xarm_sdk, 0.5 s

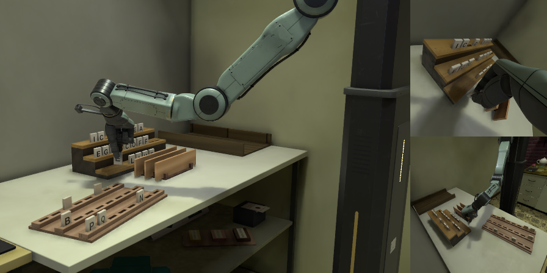R 715 144 96, 2 -5 -100, 41 -91 5, 0, tips 19 43 148, 22 66 150, 8 53 79, -13 50 70. Base. Camera -456 1198 477, 59 -78 -20, -80 -60 1
arm.set_servo_cartesian([715.3, 143.9, 95.8, 177.2, 0.3, 24.3])
arm.set_gripper_position(0)
arm.move_thumb(19.5, 43.3, 148.4)
arm.move_index(21.9, 65.8, 150.4)
arm.move_middle(8.2, 52.9, 78.6)
arm.move_ring(-13.2, 49.7, 69.9)
base.move(0.0, 0.0, 0.0)

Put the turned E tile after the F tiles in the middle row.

arm.set_servo_cartesian([755.1, 48.7, 134.8, 177.2, -0.3, 46.0])
arm.move_thumb(20.5, 50.2, 146.9)
arm.move_index(22.8, 58.9, 148.1)
arm.move_middle(8.2, 53.1, 78.2)
arm.move_ring(-13.2, 49.8, 69.4)
